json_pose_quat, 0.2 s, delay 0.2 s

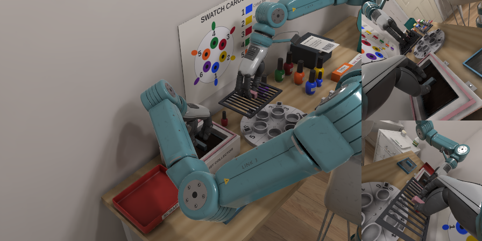R 456 -1 135, 0 0 -100, -1 100 0, 10, tips 15 35 124, 21 59 125, 5 60 125. L 482 193 74, 0 0 -100, -1 100 0, 23, tips 16 -28 124, 21 -65 126, 4 -66 125. Camera -111 748 808, 59 -50 -63, -70 -71 -9
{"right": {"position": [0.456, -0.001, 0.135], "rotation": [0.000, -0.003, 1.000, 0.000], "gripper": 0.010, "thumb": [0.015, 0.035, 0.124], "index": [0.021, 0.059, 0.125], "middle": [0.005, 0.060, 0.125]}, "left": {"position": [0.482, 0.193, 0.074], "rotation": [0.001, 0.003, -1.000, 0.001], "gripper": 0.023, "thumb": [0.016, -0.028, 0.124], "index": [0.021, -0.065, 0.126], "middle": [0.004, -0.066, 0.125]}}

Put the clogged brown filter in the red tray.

{"right": {"gripper": 0.000, "thumb": [0.016, 0.044, 0.121], "index": [0.020, 0.053, 0.124], "middle": [0.005, 0.058, 0.124]}, "left": {"position": [0.482, 0.193, 0.060], "gripper": 0.009, "thumb": [0.015, -0.034, 0.124], "index": [0.021, -0.057, 0.126], "middle": [0.004, -0.058, 0.125]}}
